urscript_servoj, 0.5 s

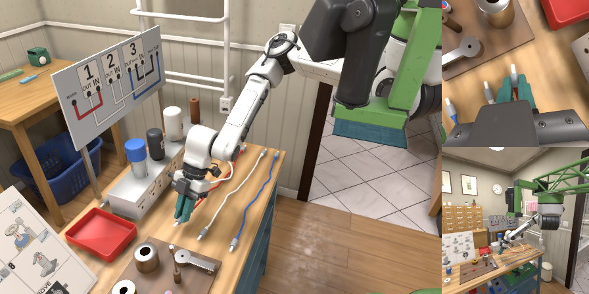R joints 43 88 -126 117 65 -33 9, 790 131 48, 12 45 -89, 97 -25 0, 14. Torso joints 456. Base. Camera 466 644 712, 30 -75 -58, -93 -37 0
servoj([0.7514, 1.5279, -2.1964, 2.0486, 1.1295, -0.5688, 0.1513])
rq_move(217)
set_torso([0.456])
set_base([0.000, 0.000, 0.0000])

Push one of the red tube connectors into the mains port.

servoj([0.8029, 1.3284, -2.0654, 2.0735, 0.7561, -0.9091, 0.7914])
rq_move(255)
set_torso([0.455])
set_base([0.000, 0.000, 0.0001])
